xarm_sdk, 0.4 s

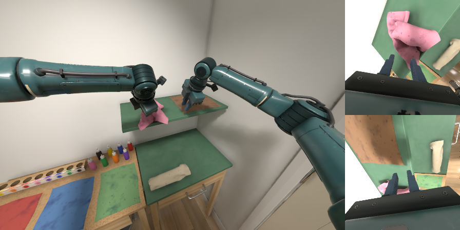R 605 -187 1217, 45 15 -88, -87 -16 -47, 25. L 571 9 1236, 67 9 -74, -65 -42 -63, 44. Base. Head -12 30. Camera 118 -19 1461, 85 -18 -50, -21 -98 0
right.set_servo_cartesian([605.2, -187.1, 1216.6, -152.0, 3.6, -77.8])
right.set_gripper_position(191)
left.set_servo_cartesian([571.1, 9.1, 1235.6, -139.4, -13.1, -67.8])
left.set_gripper_position(337)
base.move(0.0, 0.0, 0.0)
head.move(-12.0, 30.1)

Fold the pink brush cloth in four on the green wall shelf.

right.set_servo_cartesian([573.1, -164.3, 1211.4, -135.7, 4.1, -75.5])
right.set_gripper_position(268)
left.set_servo_cartesian([545.7, 14.6, 1226.2, -129.5, -7.7, -80.3])
left.set_gripper_position(360)
head.move(-12.0, 30.2)
